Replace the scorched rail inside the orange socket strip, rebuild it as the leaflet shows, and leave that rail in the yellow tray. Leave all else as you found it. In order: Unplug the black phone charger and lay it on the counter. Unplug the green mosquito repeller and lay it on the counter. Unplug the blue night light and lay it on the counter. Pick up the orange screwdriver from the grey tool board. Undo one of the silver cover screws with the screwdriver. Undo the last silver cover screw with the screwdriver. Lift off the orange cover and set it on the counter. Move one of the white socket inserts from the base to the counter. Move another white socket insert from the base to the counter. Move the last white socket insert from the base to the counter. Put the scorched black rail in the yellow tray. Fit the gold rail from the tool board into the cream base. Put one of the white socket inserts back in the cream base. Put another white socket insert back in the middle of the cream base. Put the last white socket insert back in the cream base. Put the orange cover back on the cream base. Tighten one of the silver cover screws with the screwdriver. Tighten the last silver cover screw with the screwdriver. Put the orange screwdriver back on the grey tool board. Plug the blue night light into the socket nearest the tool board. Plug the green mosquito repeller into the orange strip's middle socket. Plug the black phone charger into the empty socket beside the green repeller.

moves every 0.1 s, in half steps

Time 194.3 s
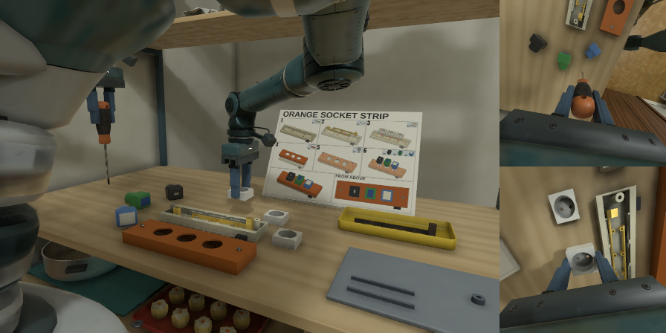C512 R493557435500600500456500410045e531484372 L413514435502600500461500408032e351457389

R400486470
R397492471
R402498470
R411504474
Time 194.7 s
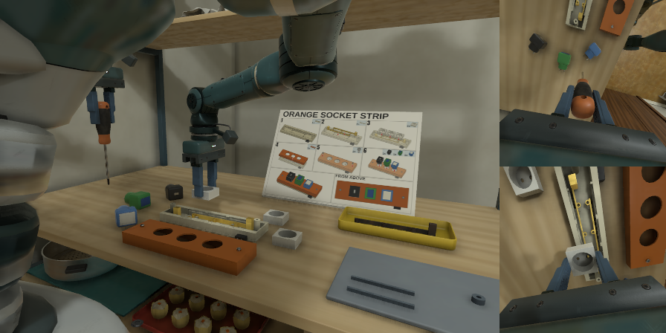C512 R471556429500600500456500410045e522485374 L413514435502600500461500408032e351457389

R439518481
R469528492e474508500
R490522498
hold
